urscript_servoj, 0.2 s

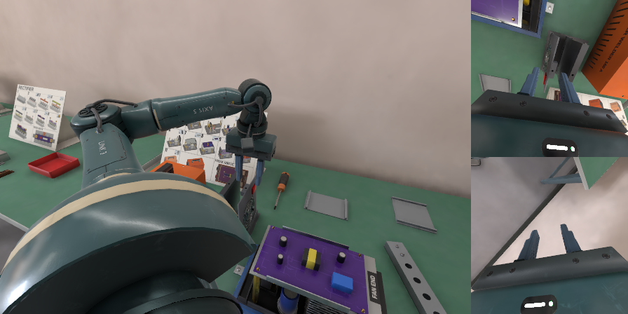R joints 112 106 -78 134 -84 96 -75, 306 -412 1070, 41 -1 -91, 89 22 40, 43. L joints 76 101 -66 114 -83 100 -124, 301 485 993, -2 0 -100, -67 75 2, 40. Torso joints 362. Base. Head 64 30. Camera 69 82 1316, 38 78 -49, 90 -43 0
servoj([1.9495, 1.8541, -1.3657, 2.3352, -1.4596, 1.6801, -1.3008]) # right
rq_move(154) # right
servoj([1.3338, 1.7601, -1.1569, 1.9901, -1.4553, 1.7390, -2.1639]) # left
rq_move(161) # left
set_torso([0.362])
set_base([0.000, 0.000, 0.0000])
set_head([1.1219, 0.5152])

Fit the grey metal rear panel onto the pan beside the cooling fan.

servoj([1.3303, 1.7640, -1.1584, 1.9863, -1.4617, 1.7342, -2.1733]) # left
